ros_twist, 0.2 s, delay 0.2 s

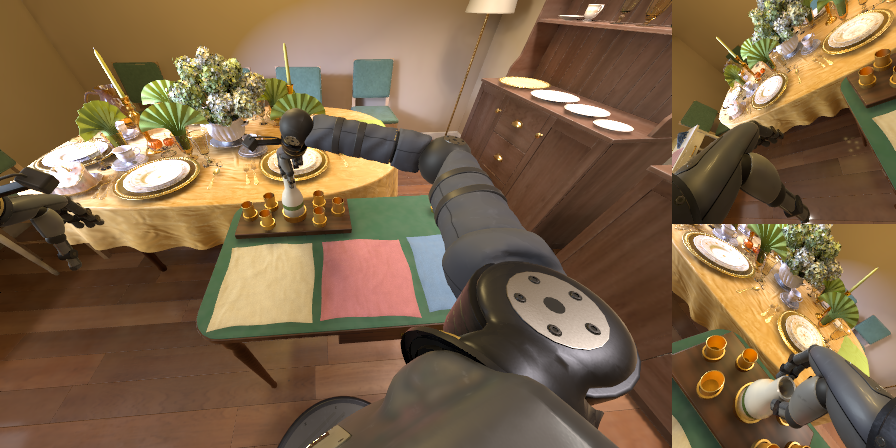R 655 -290 967, 1 2 -100, 97 -25 0, 26, tips 14 25 124, 23 66 125, 5 67 125, -10 43 56, -22 42 51. L 641 160 1023, 0 0 -100, -97 26 0, 96, tips 15 12 123, 21 -106 124, 4 -106 125, -13 -107 122, -28 -104 102. Base. Head -38 45. Camera 115 -50 1355, 56 -43 -71, -61 -79 0

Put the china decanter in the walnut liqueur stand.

right_twist: {linear: {x: 0.000, y: -0.001, z: -0.003}, angular: {x: 0.00, y: 0.00, z: 0.00}}
right_gripper: {position: 0.031}
right_thumb: {thumb_x: -0.002, thumb_y: -0.036, thumb_z: 0.006}
right_index: {index_x: 0.002, index_y: 0.025, index_z: 0.004}
right_middle: {middle_x: 0.000, middle_y: 0.023, middle_z: 0.004}
right_ring: {ring_x: 0.000, ring_y: 0.000, ring_z: 0.000}
right_little: {little_x: 0.000, little_y: 0.000, little_z: 0.000}
left_twist: {linear: {x: 0.000, y: 0.000, z: 0.000}, angular: {x: 0.00, y: 0.00, z: 0.00}}
left_gripper: {position: 0.096}
left_thumb: {thumb_x: 0.000, thumb_y: 0.000, thumb_z: 0.000}
left_index: {index_x: 0.000, index_y: 0.000, index_z: 0.000}
left_middle: {middle_x: 0.000, middle_y: 0.000, middle_z: 0.000}
left_ring: {ring_x: 0.000, ring_y: 0.000, ring_z: 0.000}
left_little: {little_x: 0.000, little_y: 0.000, little_z: 0.000}
cmd_vel: {linear: {x: 0.000, y: 0.000}, angular: {z: 0.00}}
head: {pan: 0.00, tilt: 0.00}
